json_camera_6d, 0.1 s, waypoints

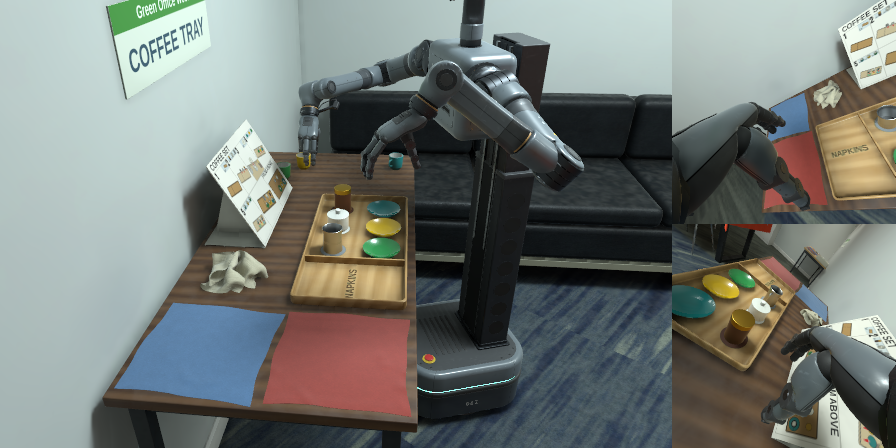R -81 -237 1889, 2 88 48, -14 48 -87, 84, tips 16 -4 124, 28 97 125, 6 97 124, -13 40 67. L 125 -130 1226, 2 87 49, 98 -11 17, 96, tips 17 13 122, 29 -106 123, 6 -107 125, -18 -107 121. Base. Camera 868, -2 -87 -49
{"right": {"position": [-0.081, -0.237, 1.889], "rotation": [0.990, 0.055, -0.132, -0.142, 0.479, -0.866], "gripper": 0.084, "thumb": [0.016, -0.004, 0.124], "index": [0.028, 0.097, 0.125], "middle": [0.006, 0.097, 0.124], "ring": [-0.013, 0.040, 0.067]}, "left": {"position": [0.125, -0.130, 1.226], "rotation": [-0.202, -0.475, 0.856, 0.979, -0.115, 0.167], "gripper": 0.096, "thumb": [0.017, 0.013, 0.122], "index": [0.029, -0.106, 0.123], "middle": [0.006, -0.107, 0.125], "ring": [-0.018, -0.107, 0.121]}, "base": [0.000, 0.000, 0.000]}

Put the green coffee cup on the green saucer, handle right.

{"right": {"position": [-0.120, -0.265, 1.942], "rotation": [0.999, 0.004, -0.042, -0.039, 0.489, -0.872], "gripper": 0.084, "thumb": [0.016, -0.004, 0.123], "index": [0.028, 0.097, 0.125], "middle": [0.006, 0.097, 0.124], "ring": [-0.013, 0.041, 0.066]}, "left": {"position": [0.125, -0.130, 1.226], "rotation": [-0.202, -0.475, 0.857, 0.979, -0.115, 0.167], "gripper": 0.096, "thumb": [0.017, 0.013, 0.122], "index": [0.029, -0.106, 0.123], "middle": [0.006, -0.107, 0.125], "ring": [-0.018, -0.107, 0.121]}, "base": [0.000, 0.000, -0.001]}
